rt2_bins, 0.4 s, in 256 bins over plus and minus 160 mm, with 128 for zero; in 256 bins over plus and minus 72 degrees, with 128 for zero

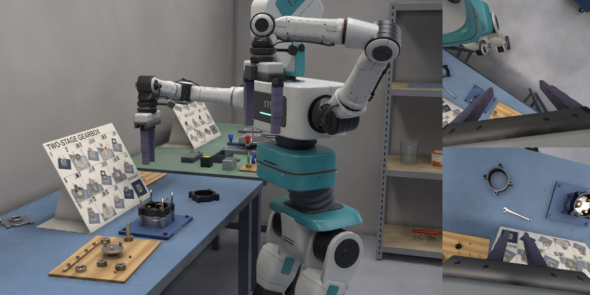R 458 -281 1005, 1 1 -100, 66 75 1, 40. L 336 285 1200, 0 0 -100, 0 100 0, 128. Base. Camera 1107 1613 1450, -43 -88 -20, -90 44 0

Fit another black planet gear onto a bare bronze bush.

0 113 55 131 128 128 120 175 128 128 128 128 128 128 0 128 128 128
